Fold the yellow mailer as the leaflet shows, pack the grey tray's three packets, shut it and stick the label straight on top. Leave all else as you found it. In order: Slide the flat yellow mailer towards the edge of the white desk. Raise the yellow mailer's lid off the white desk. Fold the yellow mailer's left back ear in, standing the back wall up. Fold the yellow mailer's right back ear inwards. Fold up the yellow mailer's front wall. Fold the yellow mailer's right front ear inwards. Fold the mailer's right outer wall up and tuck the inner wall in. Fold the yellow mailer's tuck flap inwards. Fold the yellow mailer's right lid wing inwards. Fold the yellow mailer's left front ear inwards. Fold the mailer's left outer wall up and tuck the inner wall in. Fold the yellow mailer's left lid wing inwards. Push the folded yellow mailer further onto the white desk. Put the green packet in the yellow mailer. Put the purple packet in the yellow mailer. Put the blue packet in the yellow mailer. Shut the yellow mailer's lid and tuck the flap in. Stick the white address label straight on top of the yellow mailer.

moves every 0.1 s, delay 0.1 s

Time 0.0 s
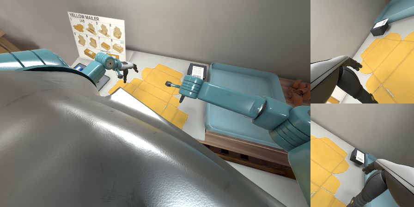C565 R546621319500600500561500579096t515488623i521606624m504606625e588558256 L461638363500600500439500421096t515512623i521394624m504394625e409589283 E538565

hold
B497503504
B490509513
B480517525
B469525537
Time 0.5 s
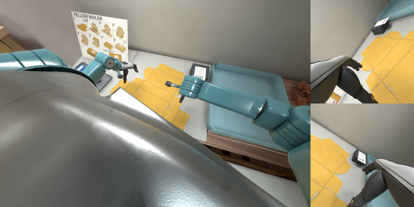C565 R545621319499600500561501579096t515488623i521606624m504606625e588558255 L460638363500600500439500421096t515512623i521394624m504394625e409589284 E537565

B461531546
B456535553
B453537557
B453538557
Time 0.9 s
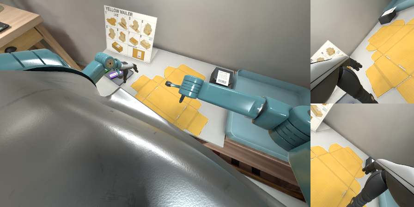C565 R545621319500600500561500579096t515488623i521606624m504606625e588558255 L461638363500600500439500421096t515512623i521394624m504394625e409589283 E538565

B455536555
B459532550
B466527542
B474521532
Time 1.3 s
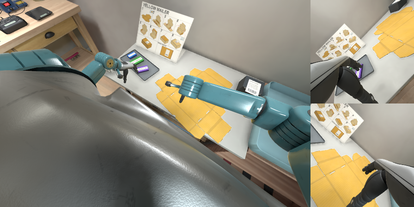C565 R546621319500600500561500579096t515488623i521606624m504606625e589558256 L461638363501600500439500421096t515512623i521394624m504394625e410589283 E538565

B484513520
B494505508
hold
hold
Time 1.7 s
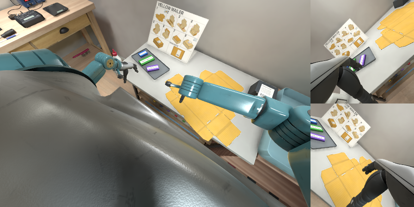C565 R546621319500600500561500579096t515488623i521606624m504606625e589558256 L461638363500600500439500421096t515512623i521394624m504394625e410589283 E538565

B499501501 E492495
E468481
E436461
E406443
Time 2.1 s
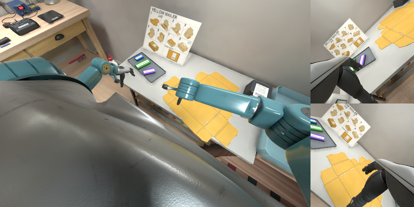C561 R535622322500600500551500586096t515488623i521606624m504606625e586559264 L446639356500600500449500414096t515512623i521394624m504394625e404590271 E531561

E391434
E393436
E415449
E448469
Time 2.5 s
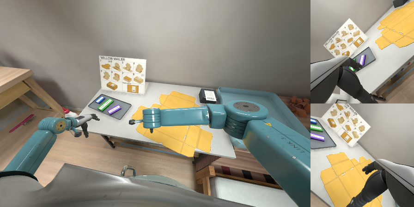C547 R495628323500600500513500599096t515488623i521606624m504606625e563565290 L399645319500600500487500401096t515512623i521394624m504394625e395596223 E507546

hold
hold
hold
hold
